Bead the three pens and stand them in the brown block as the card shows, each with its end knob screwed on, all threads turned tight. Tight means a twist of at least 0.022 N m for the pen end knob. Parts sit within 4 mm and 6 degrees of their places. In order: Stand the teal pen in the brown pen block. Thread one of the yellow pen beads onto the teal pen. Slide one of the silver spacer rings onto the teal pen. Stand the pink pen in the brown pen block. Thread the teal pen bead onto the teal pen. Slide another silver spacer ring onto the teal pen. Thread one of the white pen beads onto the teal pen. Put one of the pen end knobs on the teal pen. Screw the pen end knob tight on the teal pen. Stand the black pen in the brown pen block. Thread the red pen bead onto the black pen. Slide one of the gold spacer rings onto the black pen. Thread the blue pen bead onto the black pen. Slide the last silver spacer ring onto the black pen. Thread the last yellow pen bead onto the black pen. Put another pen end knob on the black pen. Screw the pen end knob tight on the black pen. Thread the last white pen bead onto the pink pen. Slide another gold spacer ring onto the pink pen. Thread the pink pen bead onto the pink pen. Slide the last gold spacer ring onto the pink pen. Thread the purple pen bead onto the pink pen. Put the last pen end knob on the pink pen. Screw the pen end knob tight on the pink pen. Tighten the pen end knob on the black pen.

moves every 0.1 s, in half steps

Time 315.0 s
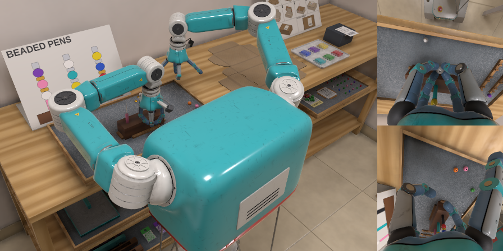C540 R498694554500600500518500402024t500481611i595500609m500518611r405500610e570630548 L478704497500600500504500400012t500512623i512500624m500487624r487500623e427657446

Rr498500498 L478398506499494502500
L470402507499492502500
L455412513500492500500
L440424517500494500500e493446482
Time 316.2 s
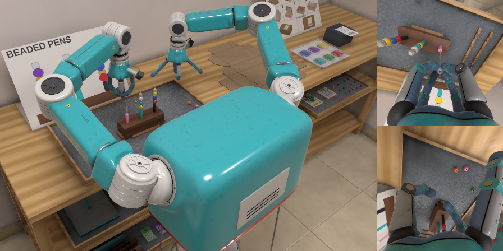C540 R498694554500600500518500402024t500481611i596500609m500518611r406500610e570630548 L453682505500600500514500401012t500512623i512500624m500487624r487500623e423642440

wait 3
L502498497
L506500495
L509502492
L509504492
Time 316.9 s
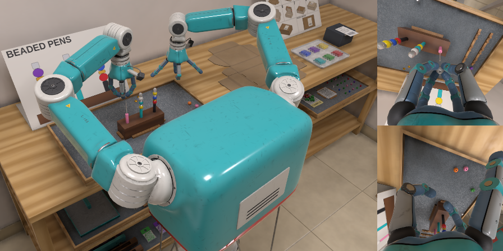C540 R498694554500600500518500402024t500481611i596500609m500518611r406500610e570630548 L454683504500600500514500401012t500512623i512500624m500487624r487500623e423642440

L508504493
L508502493
L508504493
L506506495
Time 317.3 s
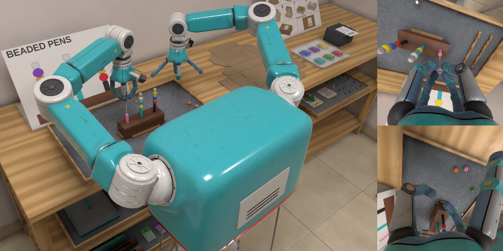C540 R498694554500600500518500402024t500481611i596500609m500518611r406500610e570630548 L455684503500600500514500401012t500512623i512500624m500487624r487500623e422643440

L504506498
L501506498
L501508498
L501508498
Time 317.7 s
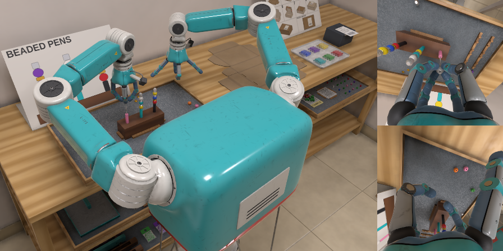C540 R498694554500600500518500402024t500481611i596500609m500518611r406500610e570630548 L455686503500600500514500401012t500512623i512500624m500487624r487500623e422644440

L501508498
L501508498499500502500
L501510498
L501508498500500500500i493501496
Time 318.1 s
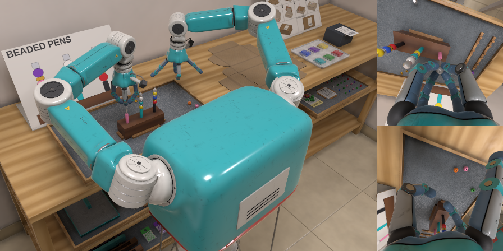C540 R498694554500600500518500402024t500481611i596500609m500518611r406500610e570630548 L455689503499600500514500401012t500512623i512500624m500487624r487500623e422646440

L501508498
L501508498
L501508498
L501508498
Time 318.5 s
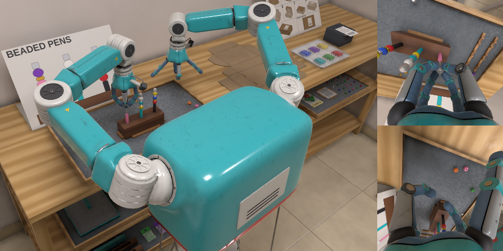C540 R498694554500600500518500402024t500481611i596500609m500518611r406500610e570630548 L455691503500600500514500401012t500512623i512500623m500487624r487500623e421647440

L501508498
L503508500
L501508498
L501508498
